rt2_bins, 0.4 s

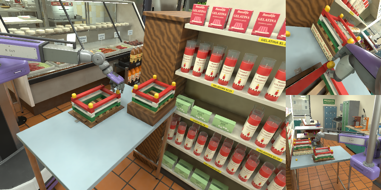R 728 321 130, 0 0 -100, 96 26 0, 16, tips 15 22 121, 15 72 123, 7 33 76, -8 29 69, -18 30 61. Base. Camera 1187 -494 656, -29 81 -50, 92 39 9

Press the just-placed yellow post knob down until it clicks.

0 137 131 148 129 127 128 209 128 129 128 128 128 128 127 129 132 127 129 132 128 129 131 128 128 128
